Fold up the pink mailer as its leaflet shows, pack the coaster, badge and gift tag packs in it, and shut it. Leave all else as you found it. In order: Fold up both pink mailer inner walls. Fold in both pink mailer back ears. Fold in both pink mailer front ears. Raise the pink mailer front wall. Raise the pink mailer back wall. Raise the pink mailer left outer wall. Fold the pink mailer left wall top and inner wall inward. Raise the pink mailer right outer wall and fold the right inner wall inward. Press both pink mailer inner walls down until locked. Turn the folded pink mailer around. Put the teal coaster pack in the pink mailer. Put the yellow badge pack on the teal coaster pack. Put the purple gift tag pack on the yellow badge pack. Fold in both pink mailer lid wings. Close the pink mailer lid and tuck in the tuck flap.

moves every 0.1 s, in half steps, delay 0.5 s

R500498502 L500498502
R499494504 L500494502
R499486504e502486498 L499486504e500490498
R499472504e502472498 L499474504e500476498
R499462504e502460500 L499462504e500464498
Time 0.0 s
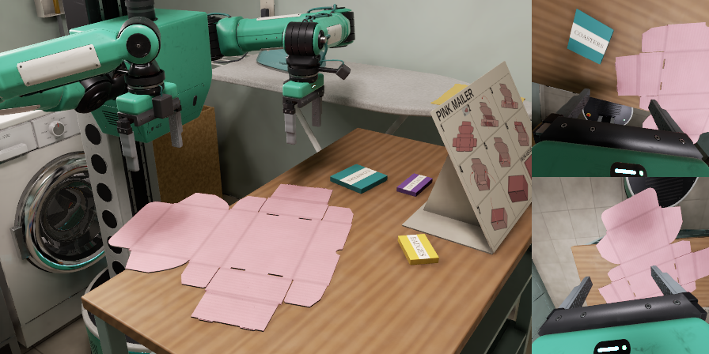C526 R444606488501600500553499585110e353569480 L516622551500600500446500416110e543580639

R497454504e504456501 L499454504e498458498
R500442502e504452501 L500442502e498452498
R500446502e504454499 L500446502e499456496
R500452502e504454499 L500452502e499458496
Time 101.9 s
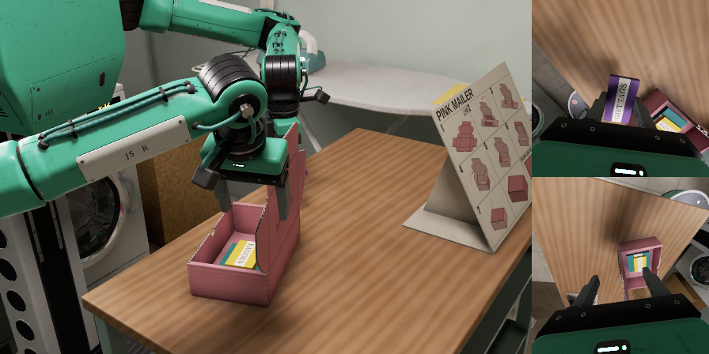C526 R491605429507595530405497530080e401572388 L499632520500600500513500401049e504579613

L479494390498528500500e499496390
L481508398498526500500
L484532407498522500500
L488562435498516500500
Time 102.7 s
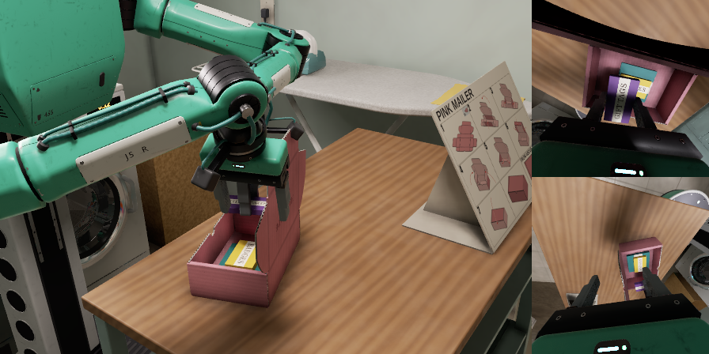C526 R491605429507595530405497530080e401572388 L485633477500600501474501403049e505581568

L499510504
hold
hold
hold
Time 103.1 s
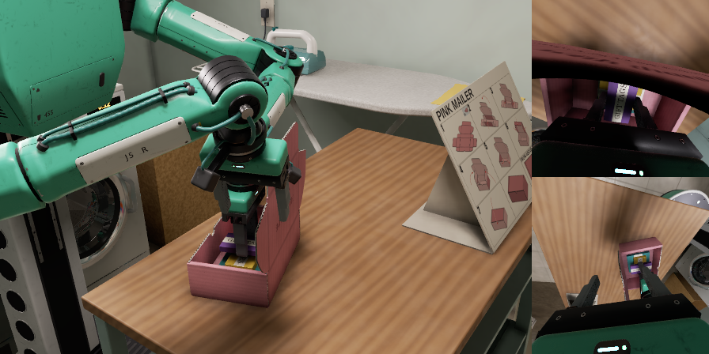C526 R491605429507595530405497530080e401572388 L484649473500600500471500404049e501589565

L497500504500500500520
hold
hold
L500498502
L500476502
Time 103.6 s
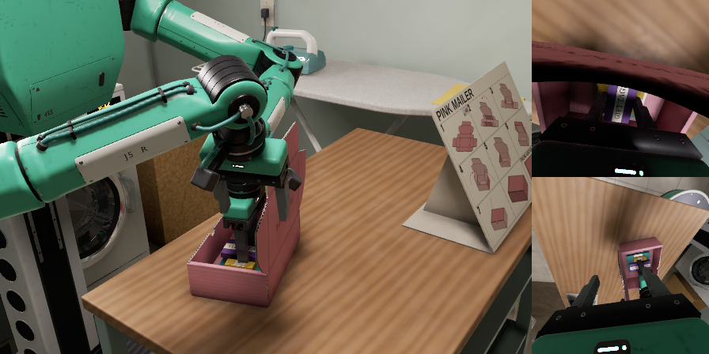C526 R491605429507595530405497530080e401572388 L484650473500600500471500404049e501589565

L500434502
L500402508498502500500
L502396521498504500500e523452517
L504414529494512497500e523456529
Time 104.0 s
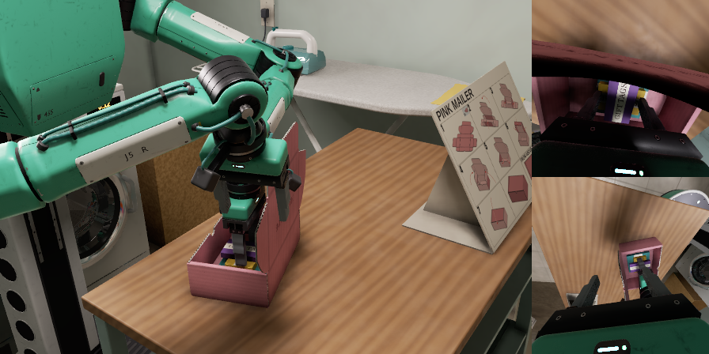C526 R491605429507595530405497530080e401572388 L484651473500600500471500404069e501589565

L506440532491522494500
L505460536487530493500
L505464538485534493500
L506466540485534493500
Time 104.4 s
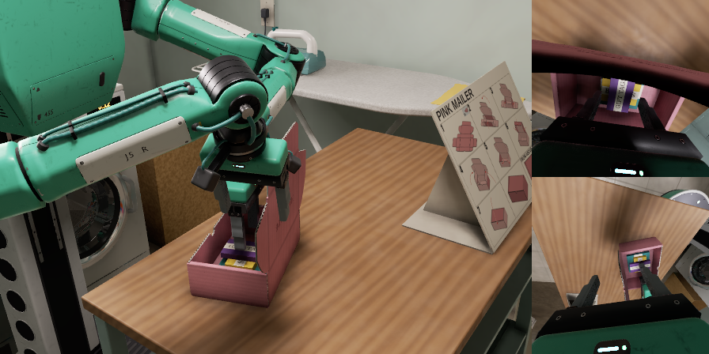C526 R491605429507595530405497530080e401572388 L484636474500600499470499405069e505582567

L506468544485534493500
L505470546485532493500
L507470546485532493500
L507470546485532493500
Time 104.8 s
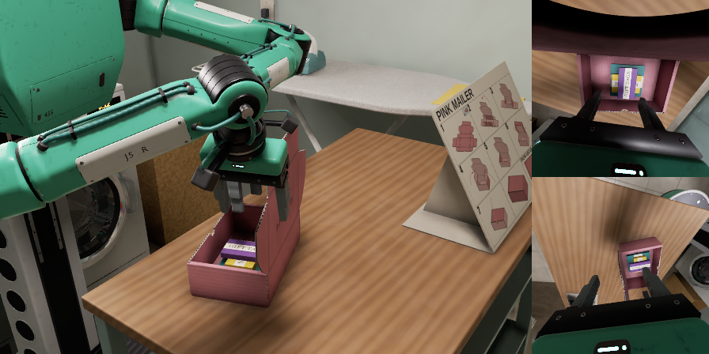C526 R491605429507595530405497530080e401572388 L486624481503600491454494412069e508576577

L507472546485534493500
L508472544485534493500
L508472542485532493500
L510474541485532493500e485482577
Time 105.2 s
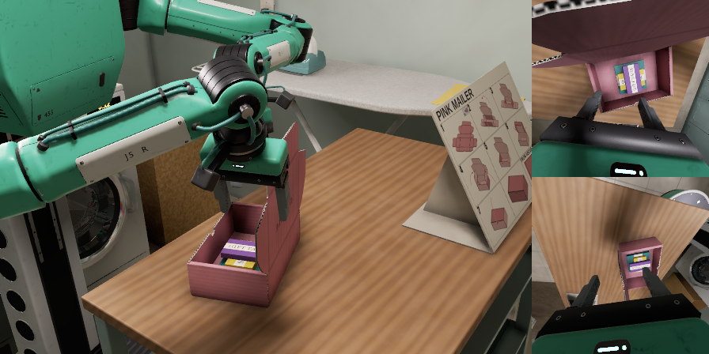C526 R491605429507595530405497530080e401572388 L487618489505598479433488427069e509574592

L515476538483532491500
L520478534483534491500
L522484531485534493500
L528486526485532493500
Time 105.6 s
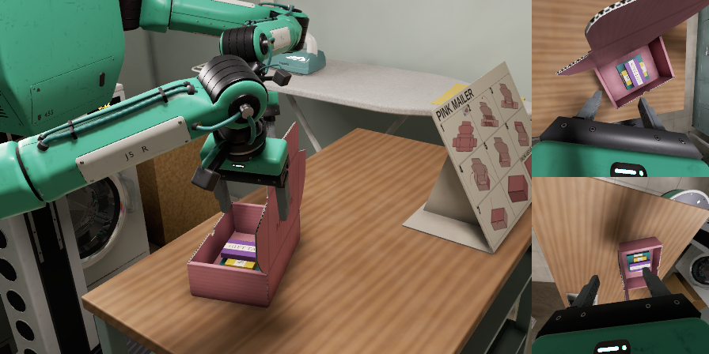C526 R491605429507595530405497530080e401572388 L489612499504594467417484447069e507571609

L533490519485532493500
L536494515485532493500
L543498510485532493500
L546500507483534491500
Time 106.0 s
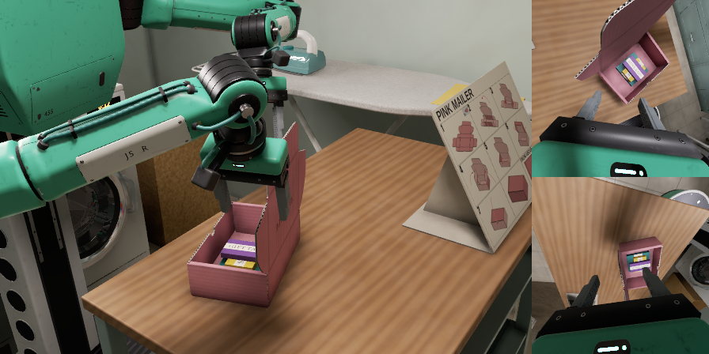C526 R491605429507595530405497530080e401572388 L493607506500590456406485471069e503568624

L548502503483534491500
L551502502485534491500
L551504502485532493500
L538504501487526493500
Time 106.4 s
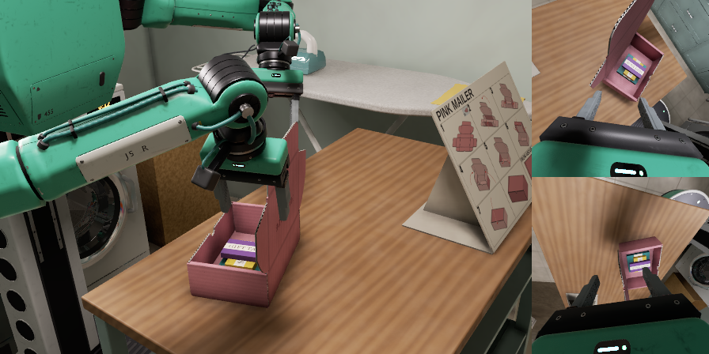C526 R491605429507595530405497530080e401572388 L501606510492584447401488495069e499568633

hold
hold
hold
L498498500
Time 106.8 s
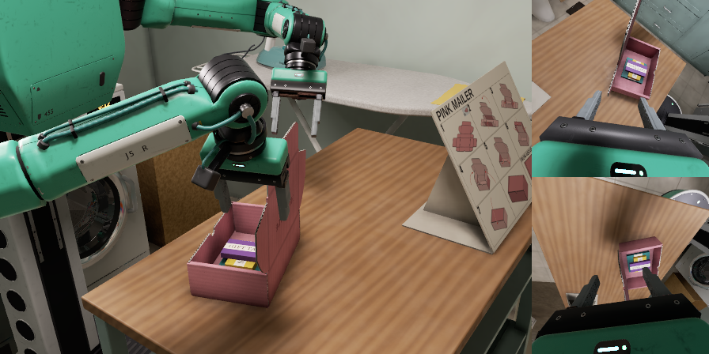C526 R491605429507595530405497530080e401572388 L512607511483579441402494521069e498570634

R499514506500500500460 L496510489502500500466
R503540517500500500460 L489534473
R505562525500500500460 L483550460e513520464
R505568525500500500477 L480554455
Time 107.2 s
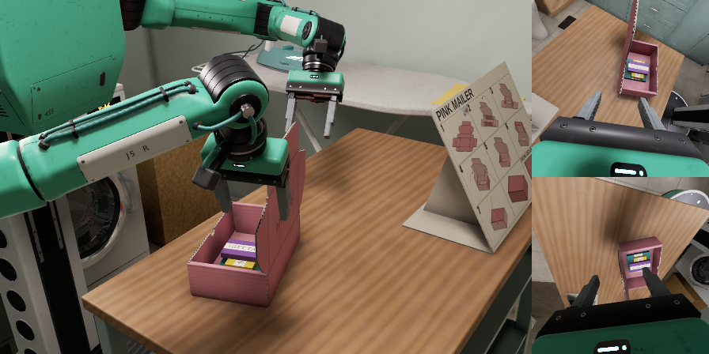C526 R491605429507595530405497530080e401572388 L515607511479576439404498529069e498571633

R500554518 L485540464
R498526510 L491520484
L496502497
hold
